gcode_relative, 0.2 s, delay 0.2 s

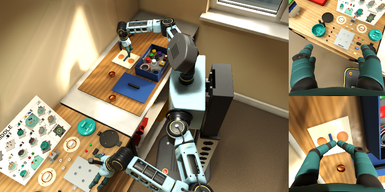R 481 -520 120, 1 -8 -100, -78 63 -5, 0, tips 19 -8 131, 19 8 131, -19 46 131, -19 -46 131. L 403 417 312, 61 5 -79, 9 -100 0, 112, tips 19 66 131, 19 -66 131, -19 -66 131, -19 66 131. Base. Camera 82 680 1316, 14 -56 -82, -99 -15 -7

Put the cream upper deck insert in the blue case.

T1 G91 G1 X3.5 Y-2.1 Z-13.5 A1.4 B0.7 C4.1 S0.5
